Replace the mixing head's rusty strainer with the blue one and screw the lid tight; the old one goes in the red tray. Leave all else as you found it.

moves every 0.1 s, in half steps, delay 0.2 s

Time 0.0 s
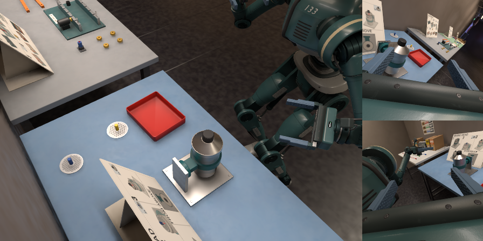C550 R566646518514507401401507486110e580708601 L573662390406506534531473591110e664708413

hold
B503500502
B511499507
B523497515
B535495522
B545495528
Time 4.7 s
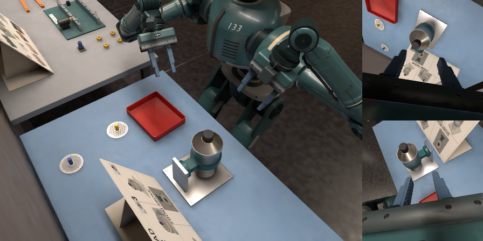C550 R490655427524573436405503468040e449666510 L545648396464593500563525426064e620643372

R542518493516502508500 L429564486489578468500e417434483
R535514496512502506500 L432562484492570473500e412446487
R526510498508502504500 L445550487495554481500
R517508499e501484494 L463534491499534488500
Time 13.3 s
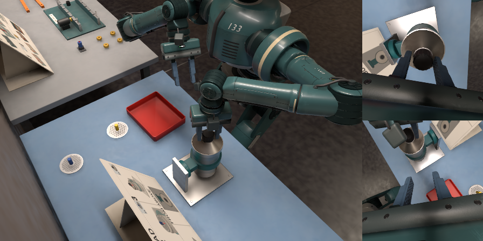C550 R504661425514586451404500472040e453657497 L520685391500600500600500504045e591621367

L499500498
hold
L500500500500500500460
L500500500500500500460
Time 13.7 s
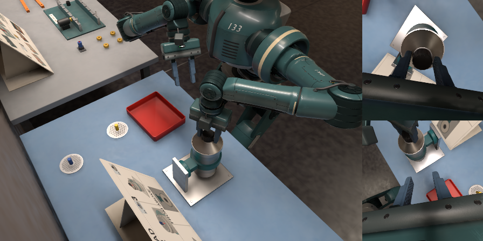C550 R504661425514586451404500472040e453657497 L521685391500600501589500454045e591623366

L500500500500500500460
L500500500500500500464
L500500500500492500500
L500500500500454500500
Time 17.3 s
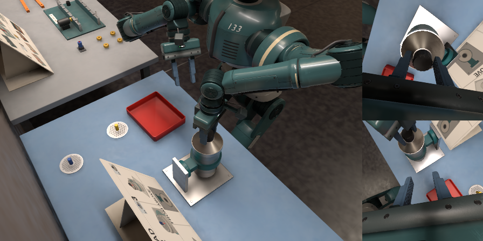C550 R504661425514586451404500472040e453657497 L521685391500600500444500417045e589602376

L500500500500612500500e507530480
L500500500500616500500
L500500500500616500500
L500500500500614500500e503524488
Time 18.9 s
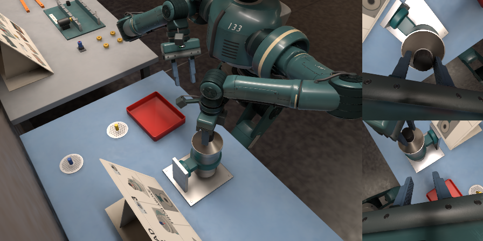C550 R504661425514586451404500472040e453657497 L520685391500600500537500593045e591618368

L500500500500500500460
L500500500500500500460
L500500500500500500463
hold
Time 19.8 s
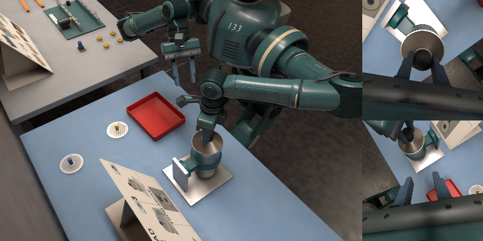C550 R504661425514586451404500472040e453657497 L520685391499600500531500595035e592617368

L499500498500386500500e498486507
L499500498500384500500
L499500498500384500500
L500500500500386500500e496482508
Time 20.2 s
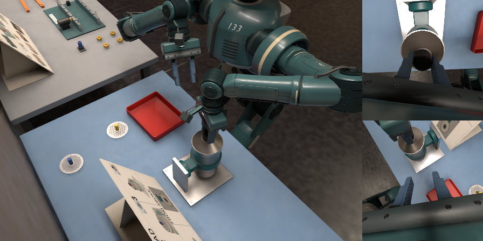C550 R504661425514586451404500472040e453657497 L520684391500600500455500589035e591615369

L500500500500386500500
L500500500500384500500
L500500500500384500500
L500502500500384500500e495478514
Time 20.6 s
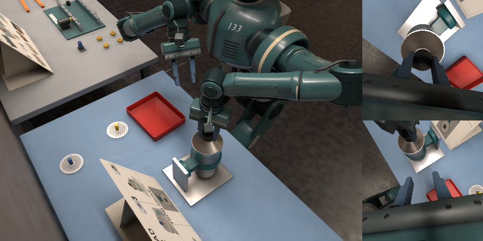C550 R504661425514586451404500472040e453657497 L521684391500600500404500527035e591611371

L498502501500386500500
L498502501500386500500
L500490500500412500500e498478514
L500470500500454500500e508486511
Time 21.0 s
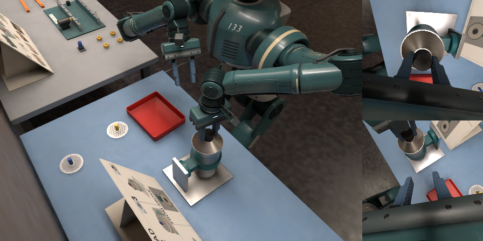C550 R504661425514586451404500472040e453657497 L521684391500600500416500446035e590605374

R504504492500502500500 L500442497e518488511
R511512479500504500500 L504416495e525486516
R523522457500506500500 L515418476e537498509
R531532439500508500500 L534442446e553522497
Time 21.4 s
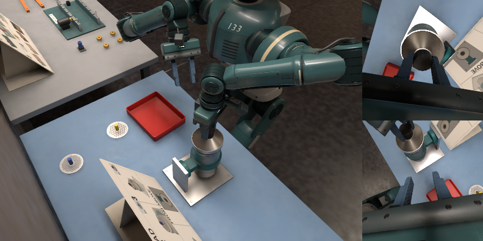C550 R504661424514586451404500473040e454657496 L521678391500600500444500417035e591601377

R539538423501510502500 L552472420e563544487
R542542420501512502500 L559492410e565554486
R541540421500512500500 L558500411499500498500e557558486
R539540423500512500500 L557502414e549560488
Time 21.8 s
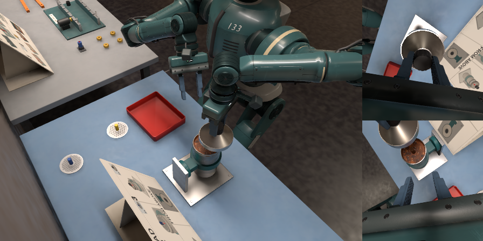C550 R510668412511586451402500478040e460657488 L527665381500600500443500418035e602605377

R533534435500510500500 L549504425e538552491
R524524452 L538502444
R514514472497504500500 L523500467
L509500486
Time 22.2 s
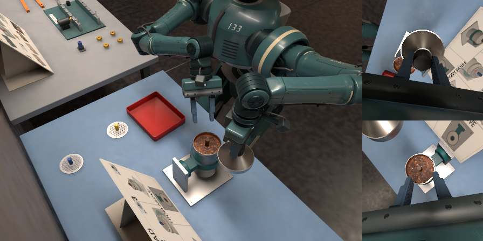C550 R518676397507587451401500486040e470657477 L539665363500600501444500417035e613618375

hold
R500498500500500500500
hold
hold
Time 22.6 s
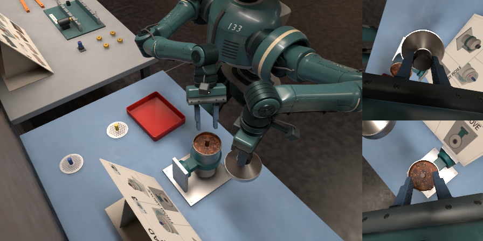C550 R520678393506586450401500488040e472658475 L542666359500600500443500418035e615620374

R502518496
R504538492
R506556488
R506562488
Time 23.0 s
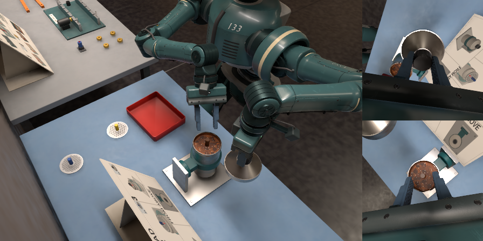C550 R520679393506587450401500488040e473658475 L542666359500600500443500418035e615620374

R503556490
R502540496
R499522498
R500508500
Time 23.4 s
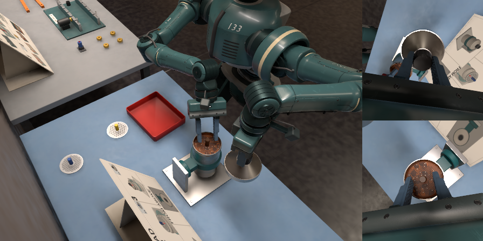C550 R522691391506587450401500488040e474664475 L542666359500600500443500418035e615620374

hold
R501498502500500500460
hold
R500500500
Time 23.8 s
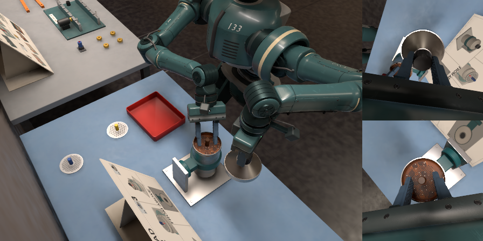C550 R521694390506587450401500488040e474665476 L542666359500600500443500418035e615620374

hold
hold
hold
R500498500
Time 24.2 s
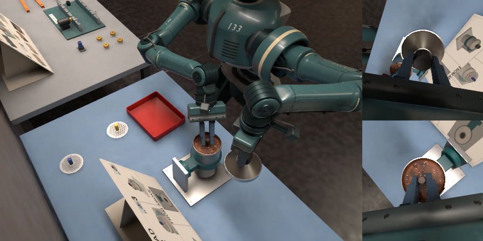C550 R522693390506587450401500488014e474665476 L542666359500600500443500418035e615620374

R500486500
R500472500
R500456500
R500448500
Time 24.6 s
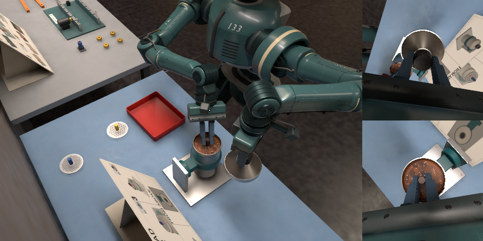C550 R521692390506587450401500488013e474664476 L542666359500600500443500418035e615620374

R501454502
R500468500
R500484500
hold
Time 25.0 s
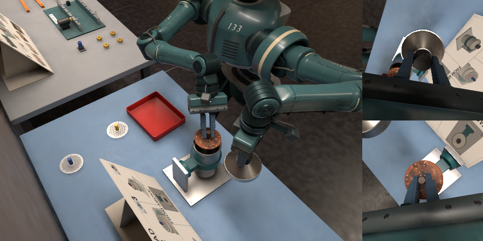C550 R522683390506587450401500488013e474659474 L542666359500600500443500418035e615620374

hold
hold
R489498516500506500500
R477498535500510500500e476512521
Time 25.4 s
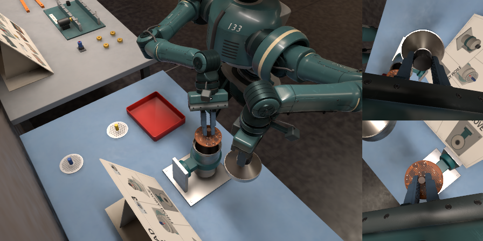C550 R522681390506587450401500488013e474658474 L542666359500600500443500418035e615620374

R460502560500518500500e459522539
R448508577502522499500
R441514585502526499500
R439520589502526499500
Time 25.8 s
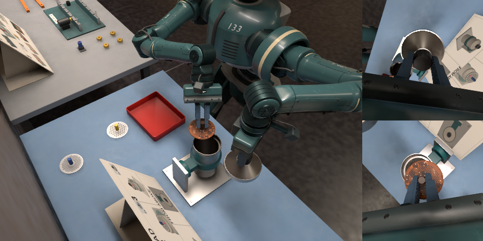C550 R516681399501586449400500497013e469660478 L542666359500600500443500418035e615621374

R440528586503526500500
R439534584501526502500
R439542582501526502500
R439546579502526499500
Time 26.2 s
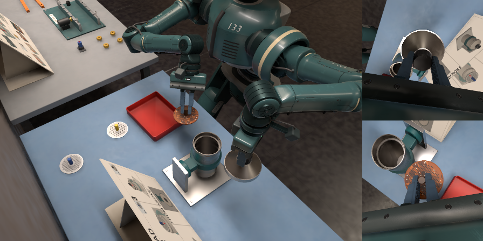C550 R503686417492586450401500516013e458665492 L542666359500600500443500418035e615621374

R441550575502524499500
R442554572500524500500
R442560569501522502500
R442562566502522499500
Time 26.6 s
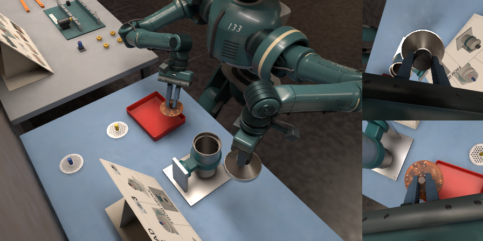C550 R490695434484586452406500533013e451672509 L542666359500600500443500418035e615620374

R443562564502522499500
R451558558500518500500
R461548545501514502500
R475534529500510500500
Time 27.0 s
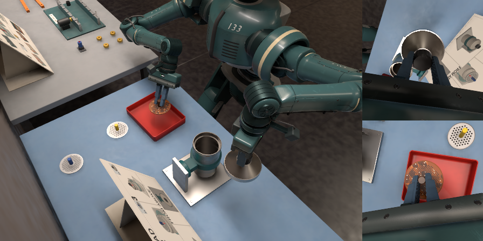C550 R478708447476587456412500548013e449678529 L542666359500600500443500418035e615620374

R487516512500506500500
hold
hold
R500520500
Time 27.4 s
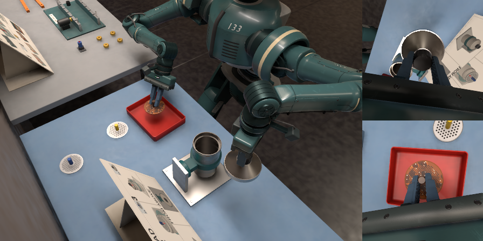C550 R474715453474587458415500553013e450681540 L542666359500600500443500418035e615620374

R500542500
R500558500
R500562500
R500554500
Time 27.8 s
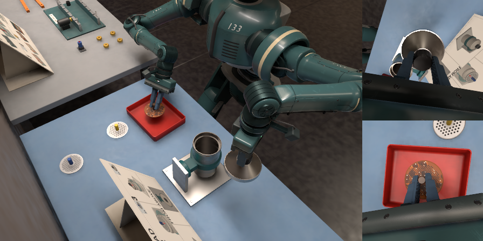C550 R474720453474587458415500553013e451683540 L542666359500600500443500418035e615620374

R500538500
R500520500
hold
hold
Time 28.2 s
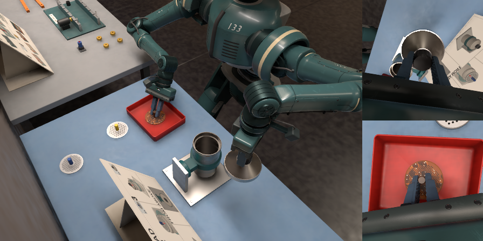C550 R473730452473587458415500553013e454687543 L542666359500600500443500418035e615620374

R503502500500500500517
hold
R500500500
hold
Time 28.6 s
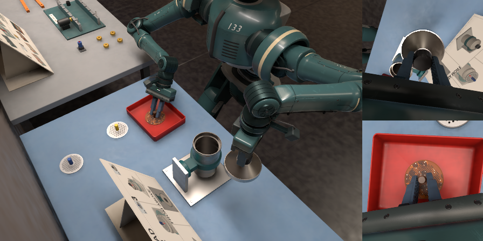C550 R474730453473587458415500553022e454687543 L542666359500600500443500418035e615620374

R500496500500500500514
R500478500
R499456498
R494430495497502502500
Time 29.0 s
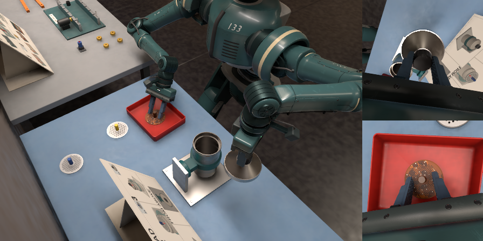C550 R474730453473587458415500553043e454687543 L542666359500600500443500418035e615620374

R483418485495502504500
R457442460494504505500
R430478438492504506500e489480473
R417508427490506507500e495492474
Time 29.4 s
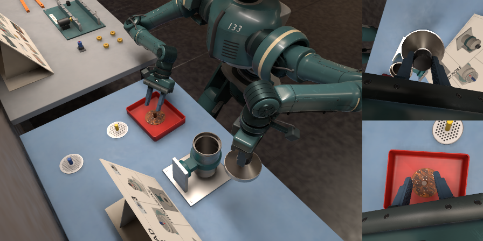C550 R471715450471585456416500554044e451683540 L542666359500600500443500418035e615620374

R416518426490504507500
R417522427490504507500
R413520428490504507500
R410516428490506507500
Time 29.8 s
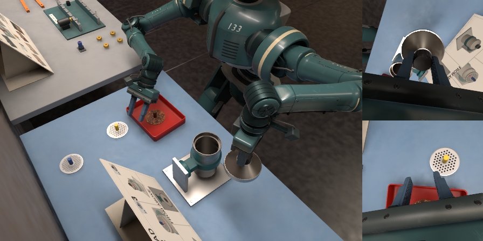C550 R454717435466581452418499557044e450681534 L542666359500600500443500418035e615620374

R409510431489506508500
R406504433489506508500
R405500434489504508500e504488452
R403496436489504508500e505484451
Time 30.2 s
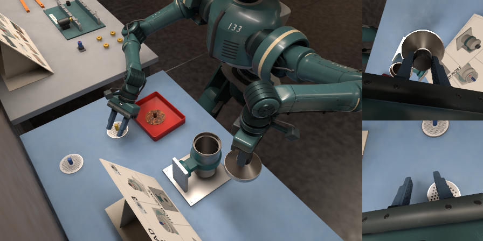C550 R436720421460576449420499561044e451681525 L542666359500600500443500418035e615620374

R404492440487506510500e509484446
R405488444487506510500
R410484448489506508500
R430488461492504506500
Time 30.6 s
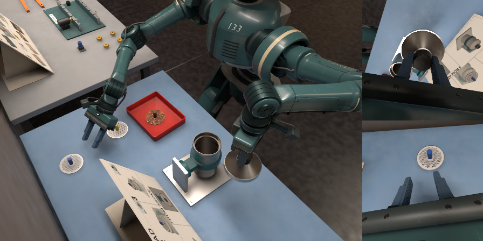C550 R416719407454569445423500563044e452679514 L542665359500600500443500418035e615620374

R451490472494504505500
R475496487
hold
R498500501500500503500
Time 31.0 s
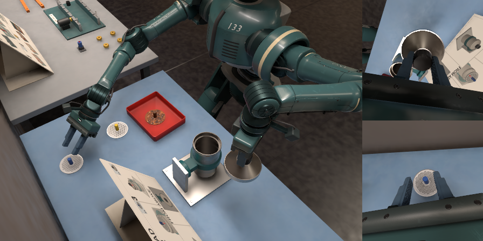C550 R403717400450565443425500566044e455675503 L542666359500600500443500418035e615620374

hold
hold
R496520495
R491540492
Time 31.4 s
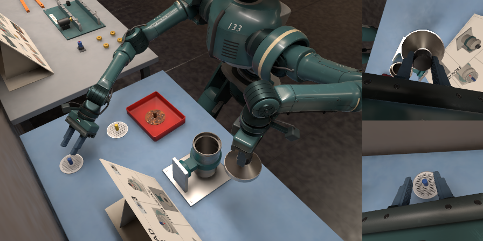C550 R403716400449564442425499566044e455675502 L542666359500600500443500418035e615620374

R492556489
R492558489
R494552492
R496542495
